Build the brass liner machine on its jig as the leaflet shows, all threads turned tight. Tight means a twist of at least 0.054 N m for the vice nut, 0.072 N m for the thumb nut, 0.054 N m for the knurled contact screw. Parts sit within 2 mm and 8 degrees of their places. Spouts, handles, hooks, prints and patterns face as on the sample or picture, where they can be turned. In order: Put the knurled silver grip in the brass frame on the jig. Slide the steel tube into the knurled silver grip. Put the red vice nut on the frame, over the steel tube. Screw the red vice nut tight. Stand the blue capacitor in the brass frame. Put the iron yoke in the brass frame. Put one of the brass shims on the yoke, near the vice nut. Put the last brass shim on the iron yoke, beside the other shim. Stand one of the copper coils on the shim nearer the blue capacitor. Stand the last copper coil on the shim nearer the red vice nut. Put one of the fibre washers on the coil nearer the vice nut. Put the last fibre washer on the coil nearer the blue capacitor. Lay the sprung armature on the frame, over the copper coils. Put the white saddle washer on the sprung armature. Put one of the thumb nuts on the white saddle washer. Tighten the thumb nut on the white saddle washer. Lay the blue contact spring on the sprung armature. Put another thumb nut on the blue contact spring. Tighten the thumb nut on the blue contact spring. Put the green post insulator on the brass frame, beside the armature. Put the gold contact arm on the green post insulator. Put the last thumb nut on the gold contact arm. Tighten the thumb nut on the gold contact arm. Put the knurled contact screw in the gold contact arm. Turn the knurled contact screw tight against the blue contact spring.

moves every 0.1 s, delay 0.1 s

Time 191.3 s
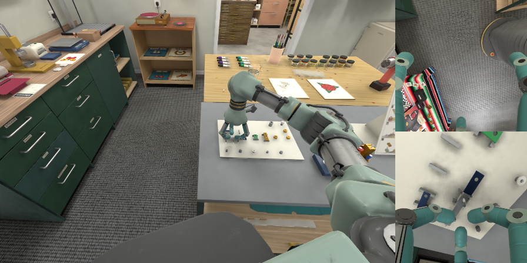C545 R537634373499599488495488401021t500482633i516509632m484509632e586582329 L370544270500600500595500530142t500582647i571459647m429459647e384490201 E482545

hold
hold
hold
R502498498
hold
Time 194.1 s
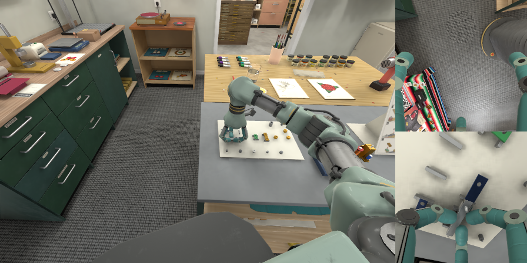C545 R538639373500599488495488401015t500484633i512508633m487508633e586585329 L370544271500600500595500530142t500582647i571459647m429459647e384490201 E482545

Ri496497500m504496499
Ri496497500m505496500
Ri496497500
Ri500500499m505496500
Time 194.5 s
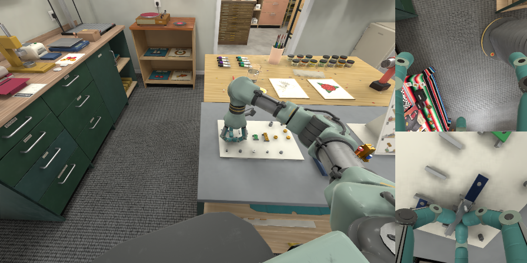C545 R538639373500599488495488401009t500483633i508505633m491506633e586585329 L370544271500600500595500530142t500582647i571459647m429459647e384490201 E482545

Rt500502499i498498498m501498498
Rt500504498i496497496m504497496
Rt500505497i495496496m504496495
hold
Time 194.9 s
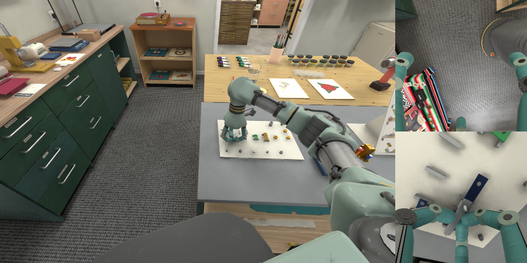C545 R538639373500599488495488401007t500482633i507505633m493505633e586585329 L370544271500600500595500530142t500582647i571459647m429459647e384490201 E482545

hold
Ri496496497m503496497
hold
hold
R500500499
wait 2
R501489499
R503477498
